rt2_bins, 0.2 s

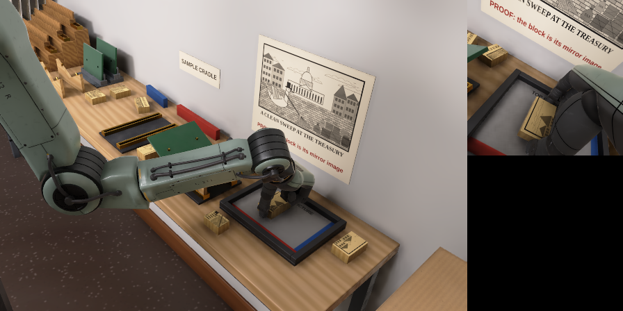R 402 -423 29, 9 15 -98, 88 -48 0, 44, tips 20 13 149, 20 99 150, 8 52 89, -13 49 79. Base. Camera -346 -540 646, 80 25 -55, 32 -95 5

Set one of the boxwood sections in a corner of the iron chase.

0 128 128 128 128 128 128 194 128 133 128 128 124 128 128 128 125 128 128 126 128 128 128
